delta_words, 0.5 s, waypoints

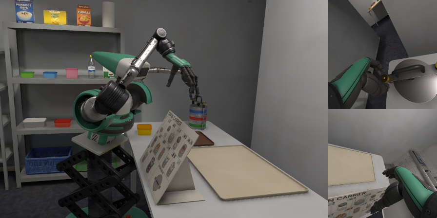R 79 142 1130, 0 100 0, 92 0 -39, 96, tips 15 -12 123, 21 106 124, 4 106 125, -13 107 122, -28 104 102. L 239 347 2044, 0 100 0, -74 0 -67, 33, tips 16 -23 124, 24 -71 126, 7 -71 125, -10 -40 62, -21 -40 56. Base. Camera 1312, 1 21 98, 100 -3 0

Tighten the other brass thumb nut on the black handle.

R right 0 L left 1 up 10 open 1t500500500i500500500m500501500r500500503l500500503 B500500500
